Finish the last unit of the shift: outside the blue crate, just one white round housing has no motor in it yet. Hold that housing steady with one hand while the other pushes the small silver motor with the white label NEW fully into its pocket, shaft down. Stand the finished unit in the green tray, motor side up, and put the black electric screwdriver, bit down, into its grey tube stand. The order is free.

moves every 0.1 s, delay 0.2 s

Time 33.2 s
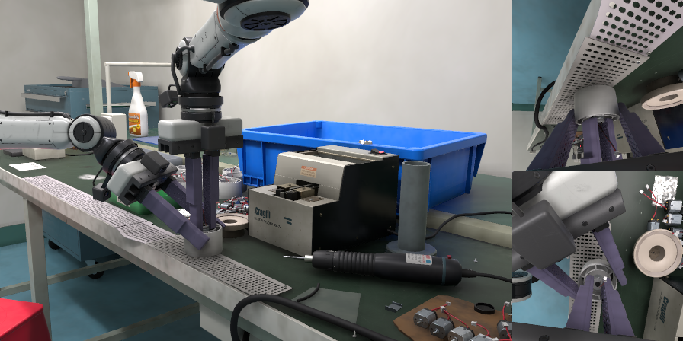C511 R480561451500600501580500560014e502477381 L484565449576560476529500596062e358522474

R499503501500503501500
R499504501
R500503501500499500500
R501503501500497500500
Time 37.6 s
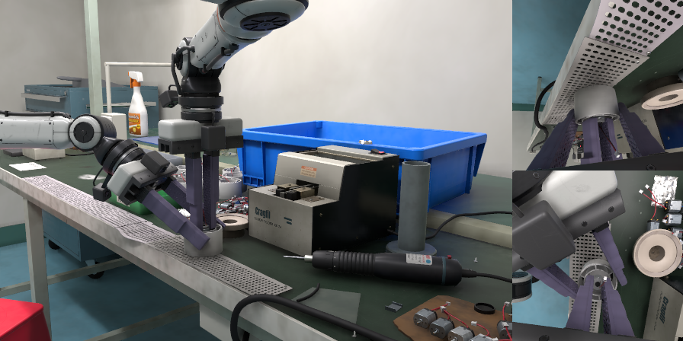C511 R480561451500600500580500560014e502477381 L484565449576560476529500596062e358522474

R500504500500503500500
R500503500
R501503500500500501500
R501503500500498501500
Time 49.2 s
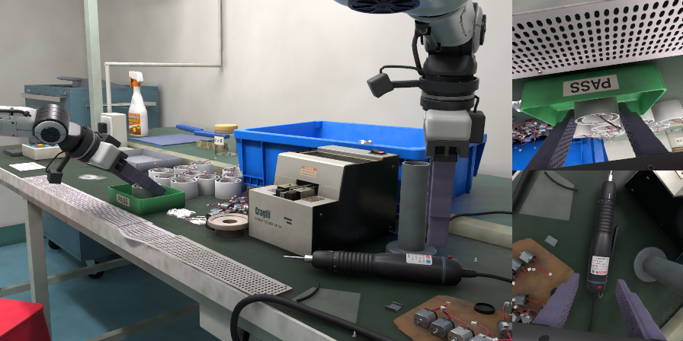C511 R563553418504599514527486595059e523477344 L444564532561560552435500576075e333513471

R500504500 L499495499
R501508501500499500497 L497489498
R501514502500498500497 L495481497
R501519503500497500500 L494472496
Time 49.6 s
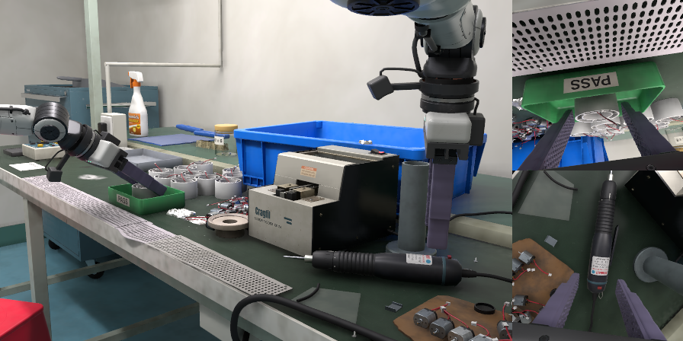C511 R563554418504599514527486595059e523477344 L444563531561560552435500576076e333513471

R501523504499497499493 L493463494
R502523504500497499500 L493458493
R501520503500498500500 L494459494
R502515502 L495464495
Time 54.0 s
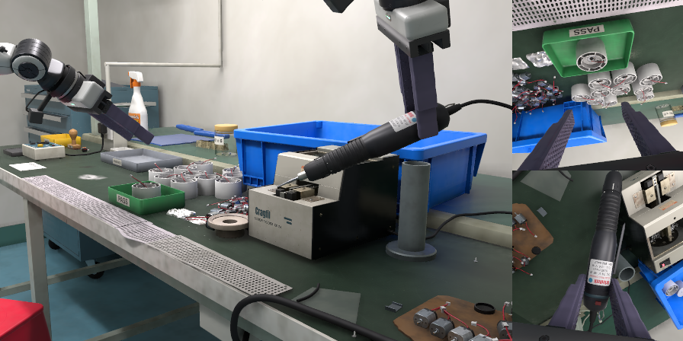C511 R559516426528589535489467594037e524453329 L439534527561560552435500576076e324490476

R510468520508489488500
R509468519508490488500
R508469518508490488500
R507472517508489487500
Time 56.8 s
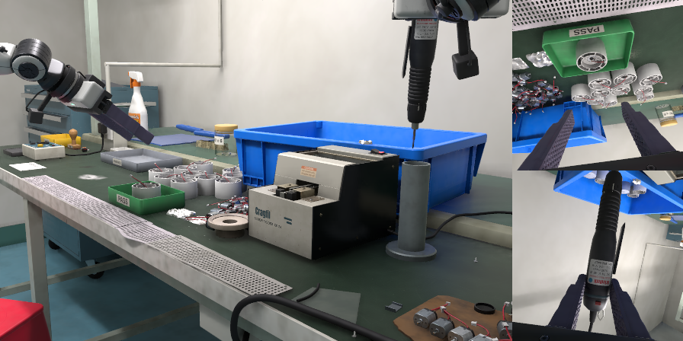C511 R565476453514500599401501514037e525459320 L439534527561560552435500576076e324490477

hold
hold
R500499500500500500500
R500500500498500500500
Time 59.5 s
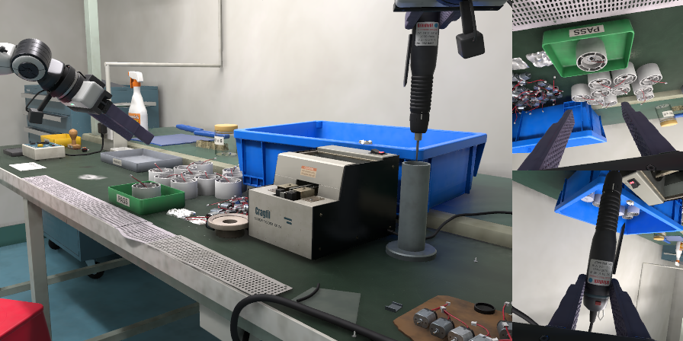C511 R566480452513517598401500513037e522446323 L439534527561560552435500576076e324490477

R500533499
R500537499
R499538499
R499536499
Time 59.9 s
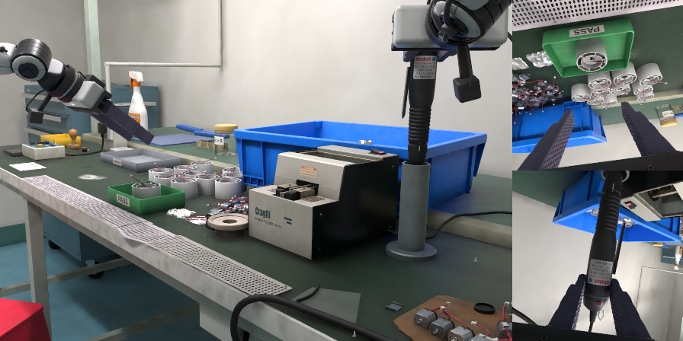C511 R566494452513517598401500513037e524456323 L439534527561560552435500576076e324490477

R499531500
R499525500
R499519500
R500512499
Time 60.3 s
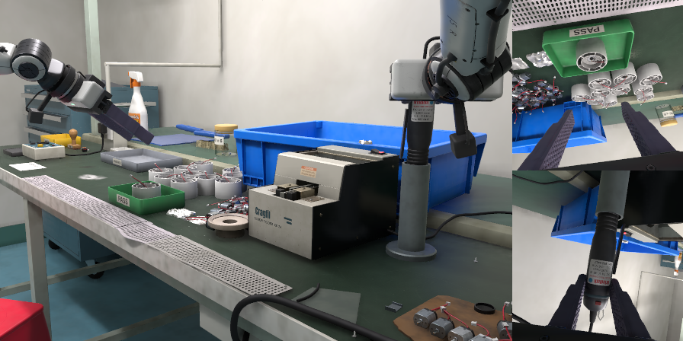C511 R565510452513517598401500513037e526467324 L439534527561560552435500576076e324490477

R499507500
hold
hold
hold
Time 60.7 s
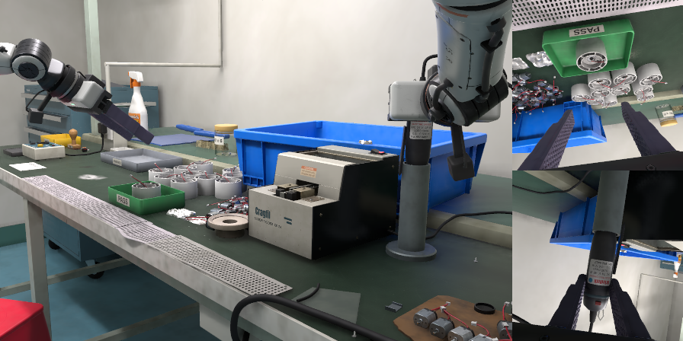C511 R565515452513517598401500513037e526472325 L439534527561560552435500576076e324490477

hold
R500499500
R500501500
R500503500
R500503500
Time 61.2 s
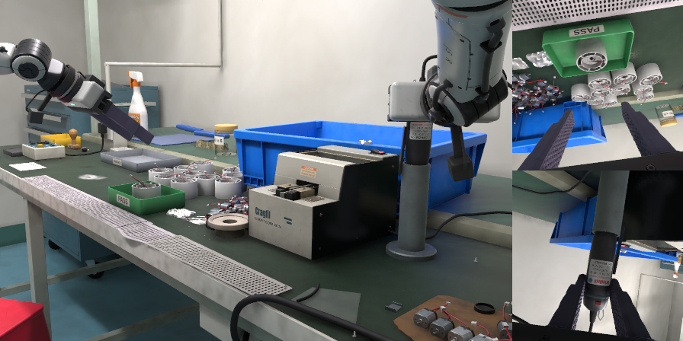C511 R565515452513517598401500513037e526472325 L439534527561560552435500576076e324490477

R500503500
R500505499
R500507500
R500499500
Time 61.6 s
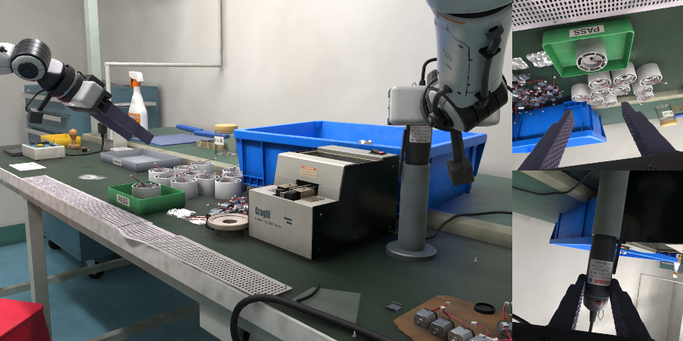C511 R565516452513517598401500513037e526473326 L439534527561560552435500576076e324490477

hold
hold
hold
hold
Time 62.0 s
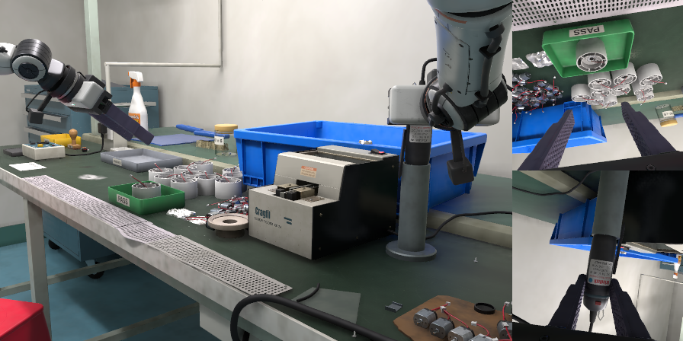C511 R565516452513517598401500513037e526473325 L439534527561560552435500576076e324490477

hold
R500500500500500500527
hold
hold
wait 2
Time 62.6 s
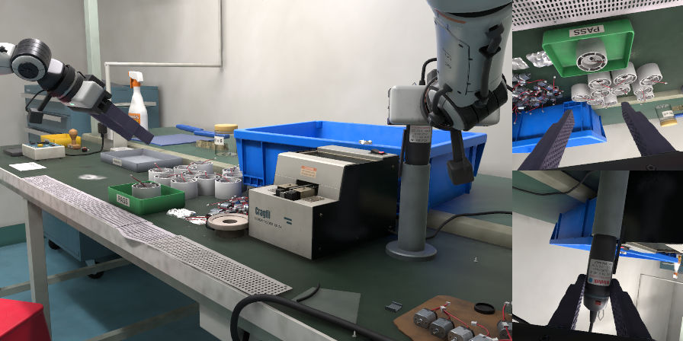C511 R565516452513517598401500513047e526473325 L439534527561560552435500576076e324490477

hold
R499501497
R499500494
R499499488
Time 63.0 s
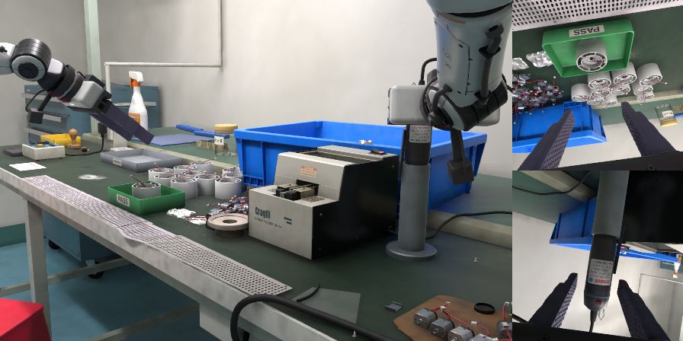C511 R565516452513517598401500513064e526473325 L439534527561560552435500576076e324490477

R498498481
R496496475
R496493470
R496491469
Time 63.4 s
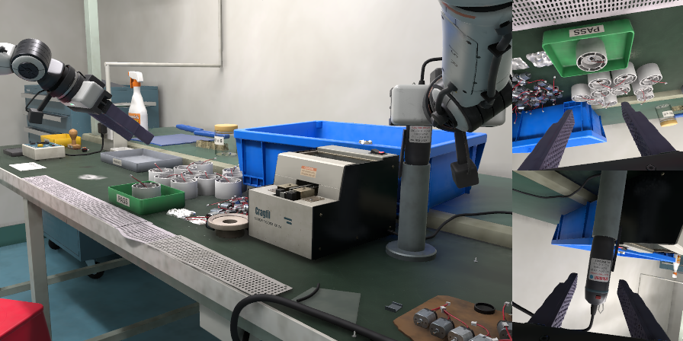C511 R565516446513517598401500514064e526472320 L439534527561560552435500576076e324490477

R496490472
R496490478
R497493485
R499496492
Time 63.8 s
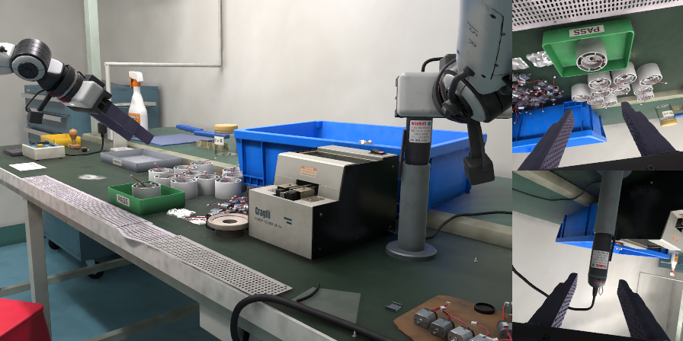C511 R563511433514517598401500514064e524469307 L439534527561560552435500576076e324490477

hold
hold
hold
hold
hold
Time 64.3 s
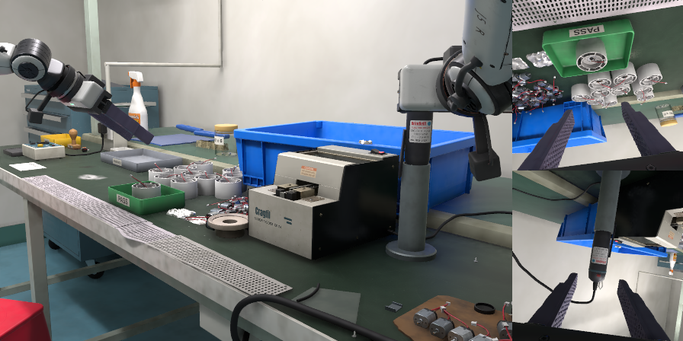C511 R562510430513517598401500513064e523467303 L439534527561560552435500576076e324490477

R501500500
hold
hold
hold
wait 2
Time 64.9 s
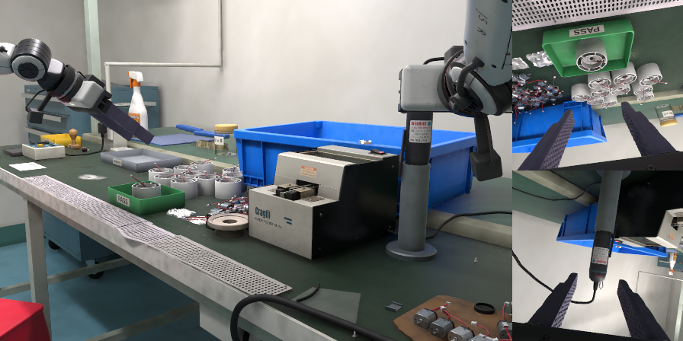C511 R563510430513517598401500513064e523467303 L439534527561560552435500576076e324490477

hold
hold
hold
hold
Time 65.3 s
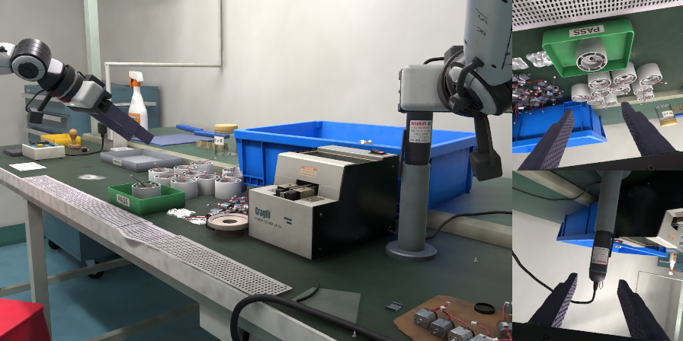C511 R563510430513517598401500513064e523467303 L439534527561560552435500576076e324490477

done
